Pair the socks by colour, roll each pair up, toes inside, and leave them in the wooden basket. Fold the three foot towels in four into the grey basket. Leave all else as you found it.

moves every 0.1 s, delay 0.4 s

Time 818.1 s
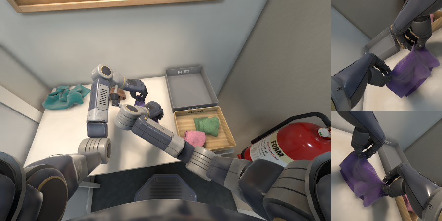C558 R483645331505600508555491583004t516536624i522556626m504554626r488548622l472549609e531623271 L466645357509600503405509471002t516464624i522446626m504447626r487453622l472451610e437621280 E500558

R511478507505495498500 L504477504502494495500
R512478508505495497500 L505478505502495495500
R513480509505495497500 L505479505502495495500
R513482510504495498500 L505481505502495496500
R514485510504496498500 L506484505502495496500
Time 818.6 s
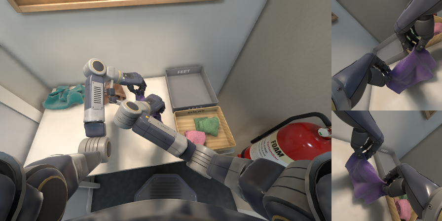C558 R485634333508599515549483586004t516536624i522556626m504554626r488548622l472549609e532622272 L467634358516599507408517465002t515464624i522446626m504447626r487453622l472451610e438620280 E500558

R514487510505496498500 L506487506502494495500
R514491510505495498500 L506490506502494496500
R514494509504495498500 L506493505503494497500
R515495510504495499500 L507495505503494497500
R515495511504495500500 L508496506502494497500
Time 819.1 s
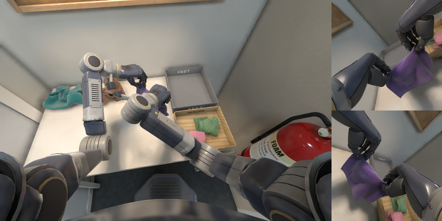C558 R492623339510596524539474588003t516537624i522556626m504554626r488548622l472549609e536623274 L470623362524596512414527456002t515464624i522446626m504447626r487453622l472451610e439620282 E500558

R516496511503495499500 L510495506502494497500
R517496512503495499500 L511495507503494498500
R518496512504495500500 L511496507503494498500
R519497513504495500500 L512497507502494498500
R519497513504495499500 L512497507502494498500
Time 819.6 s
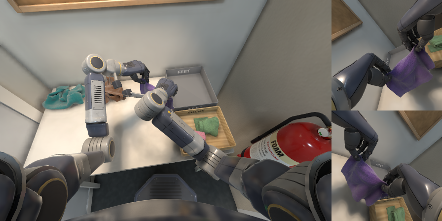C558 R498620345510594532531467589003t517537624i522557626m504554626r488548622l472549609e542625271 L474620365528594518421534449002t515464624i522446626m504447626r487453622l472451610e441621280 E500558

R519496514504494499500 L513497508503494497500
R520497514503494500500 L513497508503494497500
R520497514503495500500 L514497508503494498500
R520497515504495500500 L514497509503494498500
R520497515504495499500 L514497509502494497500
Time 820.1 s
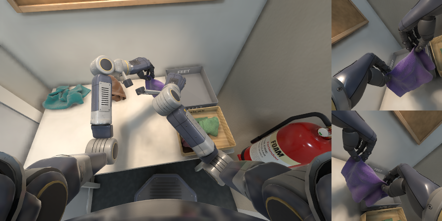C558 R506619353508592538521461590003t517537624i522557626m504554626r488548622l472549609e547627267 L480618370529592525428539442002t515464624i522446626m504447626r487453622l472451610e443622279 E500558

R520497515504495499500 L514498509502494497500
R519498516504495500500 L513498510503494498500
R519498516504495500500 L513498509503494498500
R519498516504495499500 L513498509502494497500
R518498516504495499500 L513498509502495497500
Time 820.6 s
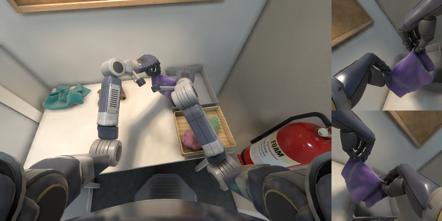C558 R517617362504589545511455589003t518537624i522557626m504554626r488548622l472549609e551629264 L489617376531589533438545436002t515463624i522447626m504447626r487453622l472451610e447622279 E500558

R517498516504495500500 L512498510503495498500
R516499516503495500500 L511499510503494498500
R515499516503495499500 L511500510502494498500
R514499517504495500500e510497507 L510499510502494498500
R514499517504495501500 L510499510503494498500
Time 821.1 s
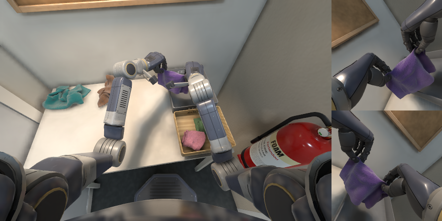C558 R526617371500586550501450586003t518537624i522557626m504554626r488548622l472549609e554629263 L496616382531586540447551432001t514463624i522447626m504447626r487453622l472451610e450622279 E500558

R514500517503496500500 L510500510503495499500
R513500517503496500500 L509501510503495499500
R512501517503495501500 L509501510503494499500
R512502518503495501500 L509503511502494499500
R512502518503496501500 L509503511502495499500
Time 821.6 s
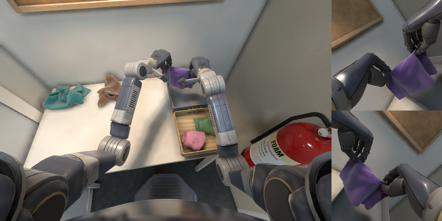C558 R533617381494584555493445583003t518538624i522557627m504554626r488548622l472549609e558628266 L502616389529583547456555429001t514463624i522447626m504447626r487453622l472451610e454621280 E500558

R512502518503496501500 L508503512503495499500
R511503519503495500500 L507503512503494499500
R511503519504495500500 L507504512502494499500
R511504519504496501500 L507504512503495499500
R510504520503496501500 L507505513503495499500
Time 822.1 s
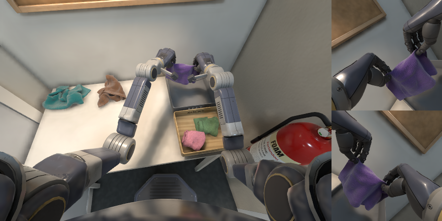C558 R539618391489581558487441580003t518538624i522557627m504554626r488548622l472549609e563625271 L508618396525581553464559428001t514463624i522447626m504446626r487453622l472451610e458619282 E500558

R509504520503495500500 L507505513503494499500
R510504520503495500500 L507505513502495499500
R510504518503496501500 L506505512502495499500
R508504517503497501500 L505504511503495499500
R507503514502498500500 L503503508502496499500
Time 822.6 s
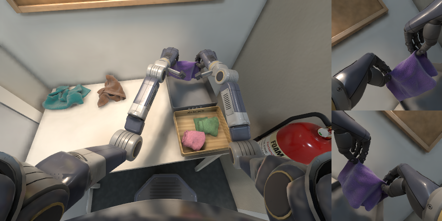C558 R543621402482578560480437575003t519538624i522557627m504554626r488548622l472549609e569620278 L512620404521578559473563427001t514463624i522447626m504446626r487453622l472451610e465616284 E500558

R505501510502498500500 L502502505
L500501502501499500500
hold
hold
R500498499
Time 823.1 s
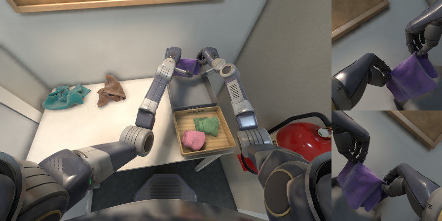C558 R547624412477575562475434571003t519538624i522557627m504554626r488548622l472549609e575613286 L516623411517575564480566428001t514463624i522447626m504446626r487453622l472451610e475610286 E500558

hold
hold
hold
hold
hold
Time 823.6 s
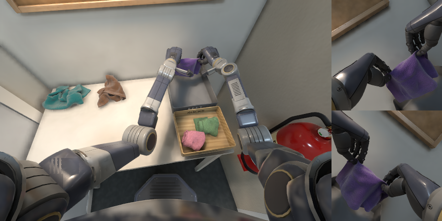C558 R548624413476574562474433570003t519538624i522557627m504554626r488548622l472549609e575612287 L516624412517574565481567428001t514463624i522447626m504446626r487453622l472451610e477609286 E500558

hold
hold
Re495501502
Re490503502
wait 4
R500500500 L498501499
